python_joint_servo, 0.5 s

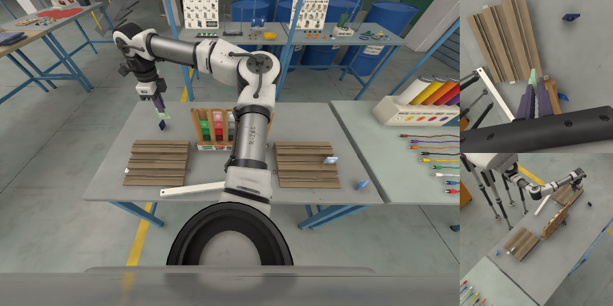R joints 16 109 -89 86 -72 92 -19, 731 266 261, 0 0 -100, 100 -1 0, 7. Torso joints 663. Base. Head 0 54. Camera 243 0 645, 58 0 -81, 0 -100 0
arm.servo_j([0.283, 1.894, -1.551, 1.500, -1.250, 1.606, -0.329])
arm.gripper.move(0.007)
torso.move(0.663)
base.move(0.000, 0.000, 0.000)
head.move(0.001, 0.950)

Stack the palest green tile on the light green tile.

arm.servo_j([0.533, 1.952, -1.443, 1.538, -1.189, 1.702, -0.500])
arm.gripper.move(0.000)
